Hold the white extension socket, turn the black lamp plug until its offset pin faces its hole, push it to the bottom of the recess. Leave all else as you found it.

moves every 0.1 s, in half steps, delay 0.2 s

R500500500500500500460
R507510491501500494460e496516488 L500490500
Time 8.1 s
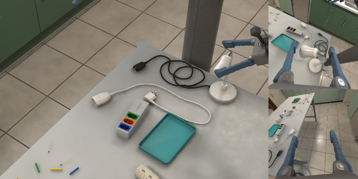C548 R434763604475553419405504532124e481757729 L580760525422556529530492595124e689754558

R519526475502500488460e488532471 L500472502
R539550448504498475500 L500446502
R558572425507498463460 L501420504
R579582408510496456470 L493406509498498498500
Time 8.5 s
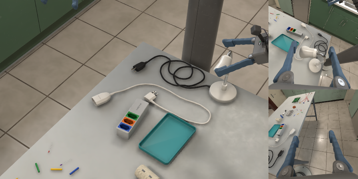C548 R435765602477554419406508532106e481758727 L580758525422556529530492595124e689754557

R597580401513496452500 L479404519495496497500
R611568401516494455500 L458422532491494495500
R619558404520494457500 L438446545489492494500
R628550408524492460500 L421474554487490492500
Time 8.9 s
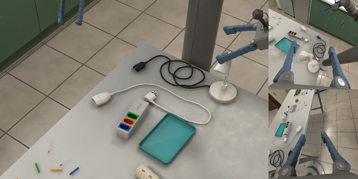C548 R448777587492562422409528532062e472762717 L578744527423557527528493596124e688748554

R637544415529492463500 L414494559484488490500
R633538430530492469500 L417510557484490490500e444506476
R624532448531494475500 L427518551485490492500
R614528461531496479500e432458381 L436524546487492494500
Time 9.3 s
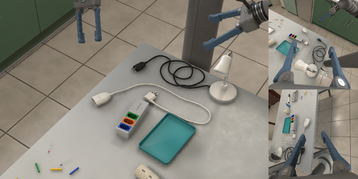C548 R468786573509572431416543533062e457760701 L566740535425563519523498597124e681745549

R599528475534500487500e448470376 L443530541489492494500
R585532490540504496500e465490372 L449534536489492496500
R575536501543508504500 L452538533489492496500
R569542516550514511500 L451548536489494496500
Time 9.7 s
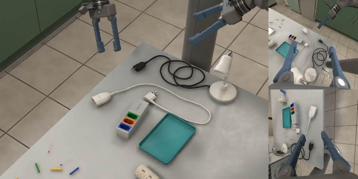C548 R486791566518582445420544540062e446754681 L556744542427567511518505598124e673746545

R567548531557524516500 L447560538489494494500
R568550537561530519500e519514327 L445570540491492493500
R571548530561534517500e525500325 L447572540491492493500
R569542516554530512500e529488338 L454562533491492495500
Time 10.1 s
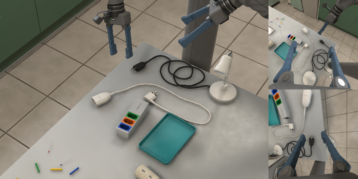C548 R497798569509594468422527557062e444756659 L548752548429570504515510598124e667748544

R564534499543524506500e531486366 L464550528491496495500
R547524491529516502500e527488407 L474534518
R529514492516510500500 L487520510498498498500
L495508505
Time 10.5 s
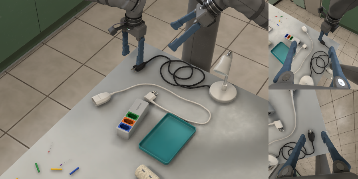C548 R508804571500600495432503573062e449756634 L540761553431572498512514598124e659752544

hold
hold
L500500500
R500502500
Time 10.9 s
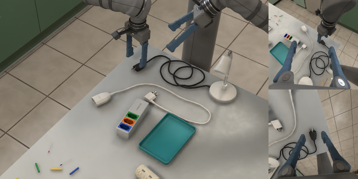C548 R511806571499600500434500575062e451756627 L539763554431573497511515598124e658753544

R500516500e497498505
R500530500e495496505
R500542500e495494505
R500546500e495496505
R500544500e497498505
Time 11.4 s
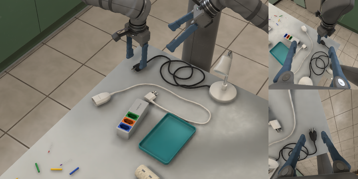C548 R511808571500600500434500575062e451755627 L539763554431573497511514598124e658753544

R500538498e497498505
R500530498e498498502
R500522500e498496500
R500514500
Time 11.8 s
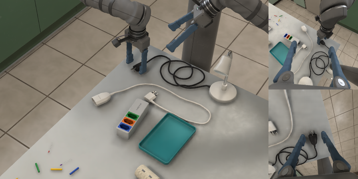C548 R511815570499600500434500575062e450755628 L539763554431573497511514598124e658753544

hold
hold
hold
R500500500500500500460 L500500500500500500460
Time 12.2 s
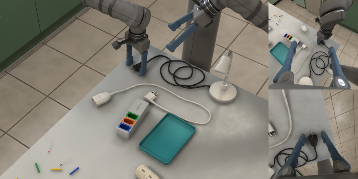C548 R511817570500600500434500575062e450754628 L539763554431573497511514598124e658753544

R500500500500500500460 L500500500500500500460
R500500500500500500460 L500500500500500500460
L500500500500500500460
R500500500500500500460 L500500500500500500460
R500500500500500500490
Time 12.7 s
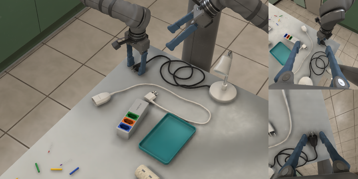C548 R511817570500600500434500575037e450754628 L539763554431573497511514598087e658753544

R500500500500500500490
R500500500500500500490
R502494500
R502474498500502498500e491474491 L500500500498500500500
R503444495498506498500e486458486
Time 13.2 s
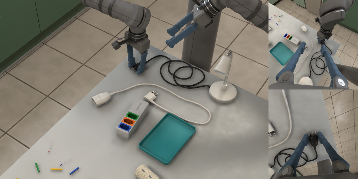C548 R511817570500600500434500575034e450754628 L539763554431573497511514598060e658753544

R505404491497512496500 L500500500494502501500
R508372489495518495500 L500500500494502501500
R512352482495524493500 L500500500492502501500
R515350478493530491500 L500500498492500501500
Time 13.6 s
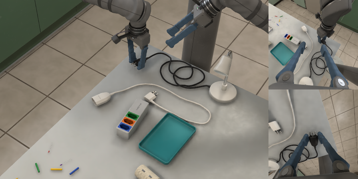C548 R511808569501600498437502578035e448750626 L539763554431572496511516598060e658753544

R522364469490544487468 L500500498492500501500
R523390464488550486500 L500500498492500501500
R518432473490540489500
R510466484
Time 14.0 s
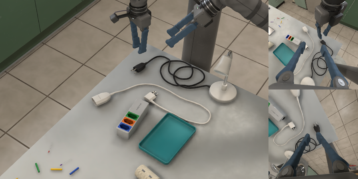C548 R514785566505600493453509588024e447741622 L539763554431572493512520597060e658753544

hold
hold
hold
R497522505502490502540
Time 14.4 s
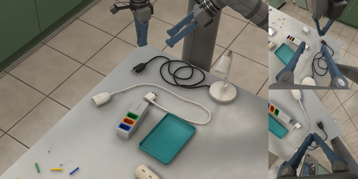C548 R515779563508599488466514593000e448740620 L539763553431571492512522597060e658752544

R492546511505478505540
R485582520510462511540
R482608527512450512540
R482620527514448512540
R483618525512454510540
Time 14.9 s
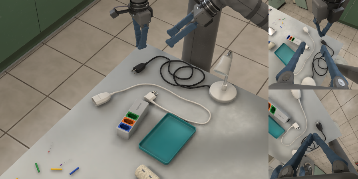C548 R514784564506599491457511590000e448741621 L539763553431571492512522597060e658752544

R488606516507468509522
R492594511505480505500
R497580507
R499568504
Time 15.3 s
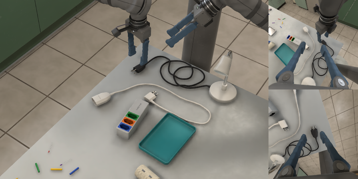C548 R512803568501600499435501576056e448745623 L539763553431572492512522597060e658752544

R500552500
R500540500
R500524500
hold
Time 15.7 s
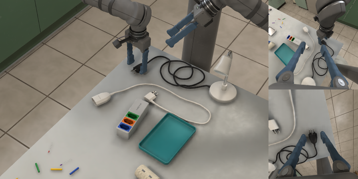C548 R511815569500600500432500573056e449750625 L539763553431571492512522597060e658752544

hold
hold
R500502500500498500490
R500502500500498500490
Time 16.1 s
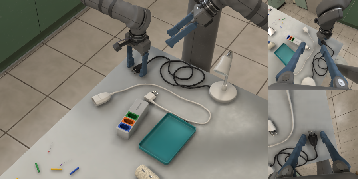C548 R511817569500600500432500573056e450751625 L539763553431571492512522597060e658752544

R500502500500498500490
R500502500500500500460
R500500500500500500490
R500500500500500500490
R500500500500500500490
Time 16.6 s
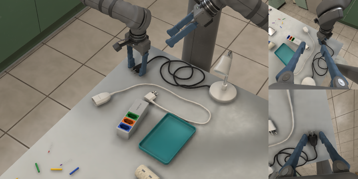C548 R511818569500600500431500573046e450751625 L539763553431571492512522597060e658752544

R500500500500500500465
hold
hold
R502490498500502500500
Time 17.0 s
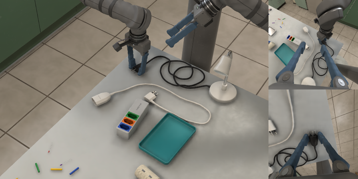C548 R511818569500600500431500573035e450751625 L539763553431571492512522597060e658752544

R502472498500504500500
R503444493498508498500 L500500500498500500500
R505414493497512496500
R507386491497516494500
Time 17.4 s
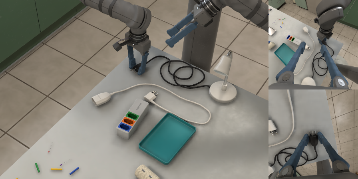C548 R511816569500600500432500573034e450751625 L539763553431572492512522597060e658752544

R510358486495522495500 L500500500498500500500
R515348478493534491500 L500500500496502501500
R522350469488550488500
R528374459483564482500 L500500500496502501500
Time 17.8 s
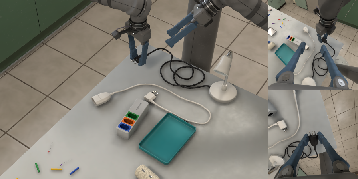C548 R512800567502600497438503578034e448744623 L539763553430571491512523597060e658752544

R533408453481574479500 L500500500496500501500
R533440451481576479500e515516482
R532462453481574479500e514518486 L500500500496500499500
R528474457483566482500e510506486
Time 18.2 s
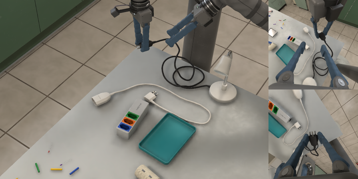C548 R516779562508599488465514593034e448739619 L539763554430571491513525596060e659752544

R523480466486554486500e506502489
R515486478490538489500e505500493
R508492487493520493500
hold
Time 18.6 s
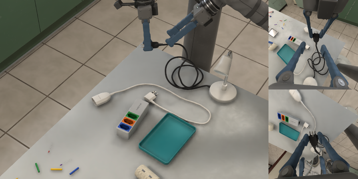C548 R521774555511596475504525597034e450741616 L539763554431571489513527595060e658752543

hold
hold
hold
L490512499500502500500
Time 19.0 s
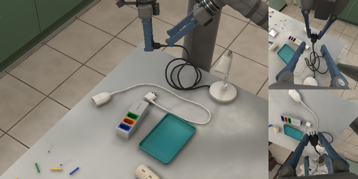C548 R522773553511595471513527595034e451741616 L539763554431571489513527595060e658752543

L479522497
L467536495
L463540495498502500500
L463538495
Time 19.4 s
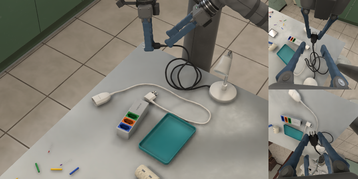C548 R522773553511595471513527595034e451741616 L538764553431571490513527595060e657752544

L467534497
L473526496
L479520497
hold
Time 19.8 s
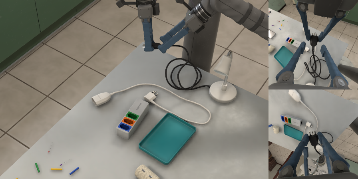C548 R522773553511595471513527595034e451741616 L532770553431571490514527595060e653756544

hold
hold
hold
L500500500500500500460
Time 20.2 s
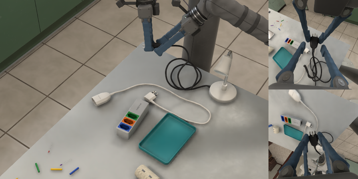C548 R522773553511595471513527595034e451741616 L530773552430571490514528595060e651757545

L500500500500500500460
L500500500500500500460
hold
L500500500500500500460
L500500500500500500463
hold
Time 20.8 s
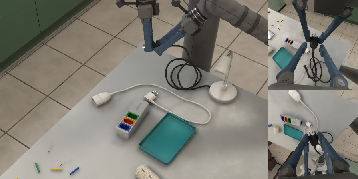C548 R522773553511595471513527595034e450741616 L530773552430571490514528595037e651757545

hold
hold
hold
R502500500500500500536
hold
hold
R500500500
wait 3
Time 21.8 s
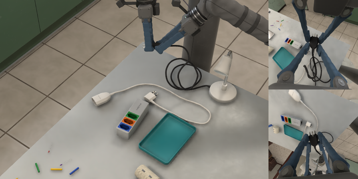C548 R522773553511595471513527595043e451741616 L530773552430571490514528595027e652757545

hold
R490498503
R475492506
R451486511500500502500
R423482513501498504500
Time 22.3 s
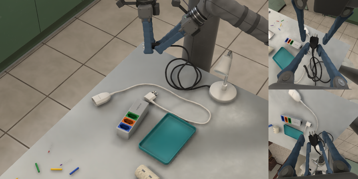C548 R522773553511595471513527595070e450741616 L530773552430571490514528595027e651757545

R408492505503488508500 L503500493500506500500
R401512486505476518500 L505498481501516496500
R410538467508466525500 L510496460503532493500
R422556451509458531500 L517494437504550489500
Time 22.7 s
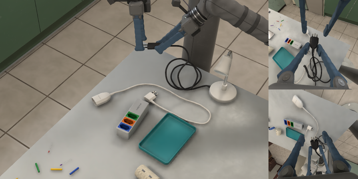C548 R512771555510595472511527596070e446738623 L530773552430571490515528595027e652757545

R431566445509456533500 L521490422506562487500
R437572441509454535500 L524488414506568487500
R441578442509456533500 L525486411506570487500e463422467
R443584444509458533500 L526484413506570487500e441416468
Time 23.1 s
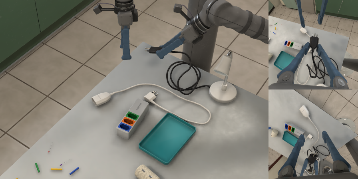C548 R499778548501597477487523597070e444735624 L532773544434575507537525590027e654751542

R450588449506462529500 L526484415504570487500
R457586456506466525500e516502471 L525484422504566487500
R466578464503472520500e513502478 L522486430503556490500
R474562474502478516500 L518488443501544492500
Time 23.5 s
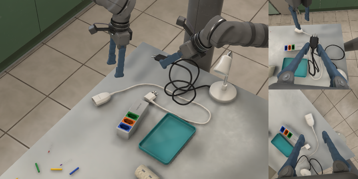C548 R490791539489598482462513591070e447735618 L536771530448579533569517570027e646738537

R483544482501486510500 L512492460499530494500
R492524489 L507496477499518496500
hold
L501500496
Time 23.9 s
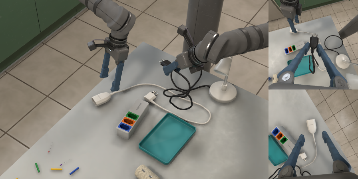C548 R485801535483597482449507586070e449735615 L539769521461580546585512550027e634726535

hold
hold
R495516497498500500491
R493532495
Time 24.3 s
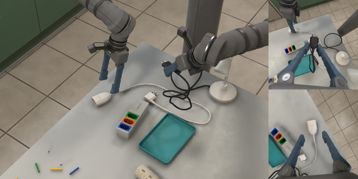C548 R485803533482597482447506585070e450736614 L539769519465581548588511546027e631724535

R491548491e506516497
R491554491e507510493
R490550489
R493544491500500500500
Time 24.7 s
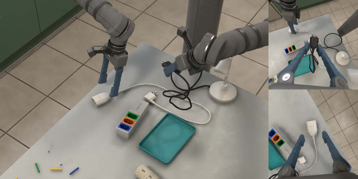C548 R484808533481596481447506585070e450738615 L539769519465581548588511546027e631724535

R493536493
R495526495
R497516496
hold
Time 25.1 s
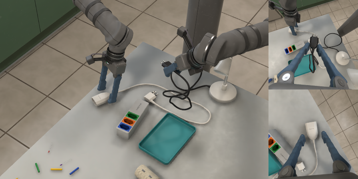C548 R482815531481596481448506585061e451739614 L539769519465581548588511546027e631724535

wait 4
R500500500500500500460
R500500500500500500460
R500500500500500500460
hold
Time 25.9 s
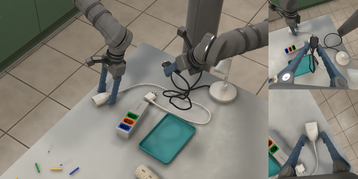C548 R482816531481596481448506585061e451740614 L539769519465581548588511546027e631724535

R500502500500500500460
R500500500500500500490
R500486502500496500490
R505462503498492502490
R509422509496482503500
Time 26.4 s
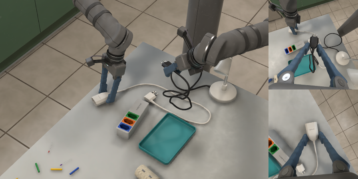C548 R482816531481596481448506585041e451740614 L539769519465581548588511546027e631724535

R518382514495470505500
R527366520493454505500
R535376531491438507500
R544402536489424510500 L496498499
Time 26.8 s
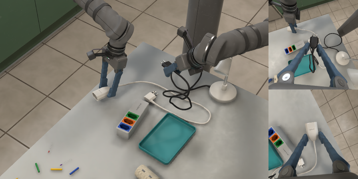C548 R483807532482596478441507580041e449736615 L539769519465580548588511546027e631724535

R548426539488418512500 L490498497498500500500
R550444539488414512500 L477496493
R550458541488414512500 L466496491
R550464541487414510500 L458496488498500500500
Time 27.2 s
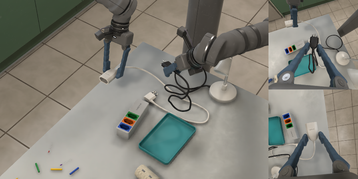C548 R490789537487593466415507553041e444727622 L539769519465580548588511546027e630724535

R552468541487414510500 L452496489
R552468539487414510500 L452496491496500501500
R552470537487416510500 L453496497
R549472531487424508500 L460500506
